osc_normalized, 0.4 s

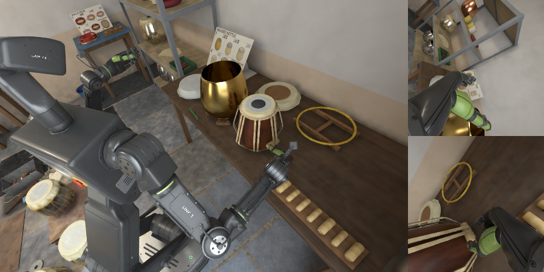R 426 -513 113, 76 55 -35, 28 -75 -59, 22, tips 15 21 124, 15 73 126, 7 44 74, -10 40 66, -21 39 59. L 491 159 490, 65 -75 11, -76 -63 17, 96, tips 15 12 123, 21 -106 124, 4 -106 125, -13 -107 122, -28 -104 102. Base. Camera -114 -544 821, 54 40 -74, 41 -89 -17

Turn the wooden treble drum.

[0.037, -0.054, 0.044, -0.496, -0.042, 0.420, 0.55, 0.000, 0.000, 0.000, 0.000, 0.000, 0.000, 0.000, 0.000, 0.000, 0.000, 0.000, 0.000, 0.000, 0.000, 0.000, 0.000, -0.002, 0.000, 0.000, 0.000, 0.000, -1.00, 0.000, 0.000, 0.000, 0.000, 0.000, 0.000, 0.000, 0.000, 0.000, 0.000, 0.000, 0.000, 0.000, 0.000, 0.000, 0.000, 0.000, 0.000]
